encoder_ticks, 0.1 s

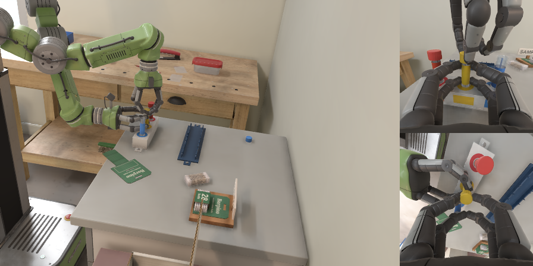R joints -21 20 30 60 120 140 119, 567 -36 111, 4 -9 -99, 89 45 0, 17, tips 19 -16 146, 18 17 147, -18 5 142, -18 -5 142. L joints -49 -10 50 17 50 76 16, 556 -22 68, 99 16 0, 16 -99 0, 11, tips 18 13 145, 18 -14 146, -18 -14 146, -18 12 146. Torso joints 848. Base. Camera 841 -1114 679, -7 87 -50, 98 14 11
1805,2273,2390,2727,3411,3641,3397,17,19,-16,146,18,17,147,-18,5,142,-18,-5,142,1491,1939,2616,2241,2619,2908,2228,11,18,13,145,18,-14,146,-18,-14,146,-18,12,146,848,0,0,2048

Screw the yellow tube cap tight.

1806,2292,2364,2734,3378,3686,3571,2,19,4,137,18,-13,132,-18,-11,134,-18,10,133,1491,1940,2615,2241,2619,2909,2229,0,18,-5,136,18,13,132,-18,12,132,-18,-15,131,847,0,0,2048
